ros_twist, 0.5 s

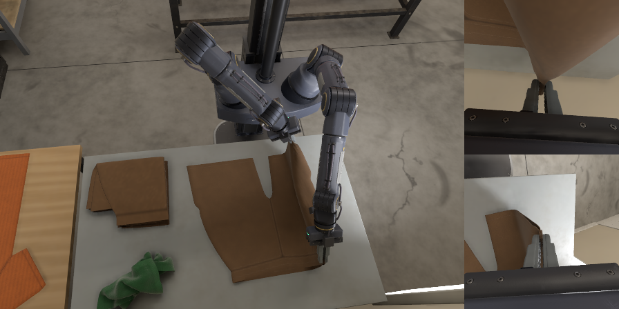R 347 29 984, -1 50 -87, 0 87 50, 4. L 774 71 893, 71 0 -71, 0 100 0, 8. Base. Camera 885 -304 1998, -44 9 -89, 12 99 4

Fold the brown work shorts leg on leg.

right_twist: {linear: {x: 0.004, y: 0.008, z: 0.052}, angular: {x: 0.00, y: 0.00, z: 0.00}}
right_gripper: {position: 0.001}
left_twist: {linear: {x: -0.004, y: -0.003, z: 0.036}, angular: {x: 0.00, y: 0.00, z: 0.00}}
left_gripper: {position: 0.004}
cmd_vel: {linear: {x: 0.000, y: 0.000}, angular: {z: 0.000}}
